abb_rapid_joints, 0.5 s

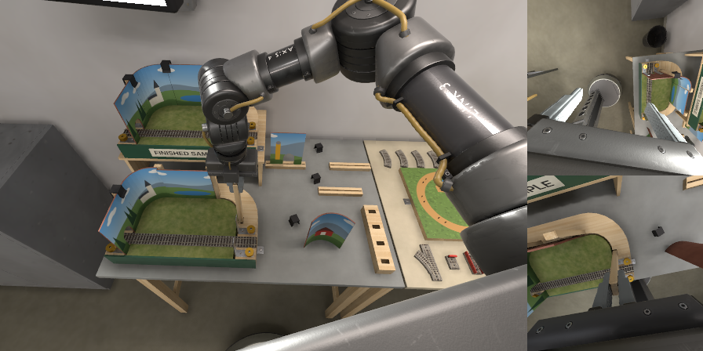R joints 99 3 -114 93 -66 8 15, 505 -42 238, 0 0 -100, -27 -96 0, 11. L joints 164 59 -134 135 -84 39 -150, 331 401 498, 0 -1 -100, 82 -57 0, 110. Torso joints 929. Base. Head -14 52. Camera 123 -18 768, 60 -15 -79, -24 -97 0
T_ROB_R: MoveAbsJ [99.4,3.1,-114.5,92.5,-65.6,8.3,15.1], vmax, fine, tool0;
T_ROB_R: g_MoveTo 11.3;
T_ROB_L: MoveAbsJ [163.6,58.8,-134.0,135.3,-84.0,39.1,-150.4], vmax, fine, tool0;
T_ROB_L: g_MoveTo 110.0;
Set_torso [929.0];
Set_base [0.0,0.0,0.0];
Set_head [-14.0,52.0];

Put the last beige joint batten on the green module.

T_ROB_R: MoveAbsJ [98.0,2.9,-115.2,91.5,-65.0,7.4,14.4], vmax, fine, tool0;
T_ROB_R: g_MoveTo 0.0;
T_ROB_L: MoveAbsJ [163.6,58.8,-134.0,135.3,-84.0,39.2,-150.4], vmax, fine, tool0;
